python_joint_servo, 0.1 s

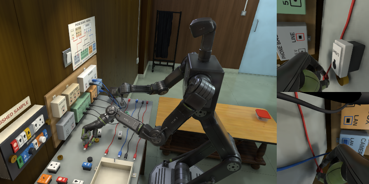R joints 35 11 -39 79 -25 -83 10, 597 -224 27, 8 -73 -68, 99 12 -1, 2, tips 15 33 125, 16 56 126, 6 44 68, -10 40 60, -21 40 54. L joints 30 12 -22 79 -31 -76 3, 596 322 26, 0 75 -66, -100 -1 0, 1, tips 15 -35 124, 16 -59 126, 6 -44 68, -9 -40 59, -21 -41 54. Torso joints 420. Base. Camera 215 1097 794, 13 -88 -46, -98 -17 5
right.servo_j([0.619, 0.186, -0.681, 1.380, -0.430, -1.445, 0.170])
right.gripper.move(0.002)
right.move_thumb(0.015, 0.033, 0.125)
right.move_index(0.016, 0.056, 0.126)
right.move_middle(0.006, 0.044, 0.068)
right.move_ring(-0.010, 0.040, 0.060)
right.move_little(-0.021, 0.040, 0.054)
left.servo_j([0.530, 0.201, -0.386, 1.374, -0.543, -1.331, 0.051])
left.gripper.move(0.001)
left.move_thumb(0.015, -0.035, 0.124)
left.move_index(0.016, -0.059, 0.126)
left.move_middle(0.006, -0.044, 0.068)
left.move_ring(-0.009, -0.040, 0.059)
left.move_little(-0.021, -0.041, 0.054)
torso.move(0.420)
base.move(0.000, 0.000, 0.000)

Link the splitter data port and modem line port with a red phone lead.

right.servo_j([0.630, 0.184, -0.675, 1.403, -0.424, -1.472, 0.149])
right.gripper.move(0.000)
right.move_thumb(0.017, 0.050, 0.120)
right.move_index(0.019, 0.039, 0.120)
right.move_middle(0.006, 0.044, 0.065)
right.move_ring(-0.010, 0.041, 0.057)
right.move_little(-0.021, 0.041, 0.052)
left.servo_j([0.538, 0.200, -0.382, 1.402, -0.537, -1.358, 0.028])
left.gripper.move(0.000)
left.move_thumb(0.016, -0.050, 0.119)
left.move_index(0.019, -0.044, 0.120)
left.move_middle(0.006, -0.044, 0.065)
left.move_ring(-0.010, -0.040, 0.057)
left.move_little(-0.021, -0.040, 0.053)
base.move(0.000, 0.000, -0.001)
